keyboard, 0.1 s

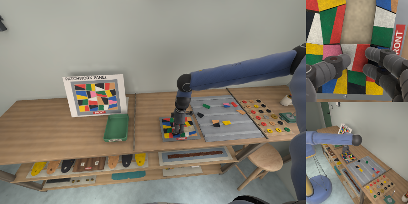R 155 707 461, 0 100 0, 6 0 -100, 20, tips 0 -21 177, 15 22 178, -15 21 178. Base. Head -5 45. Camera 737, 0 71 71, 100 0 0

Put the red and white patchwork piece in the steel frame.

> f1 x15
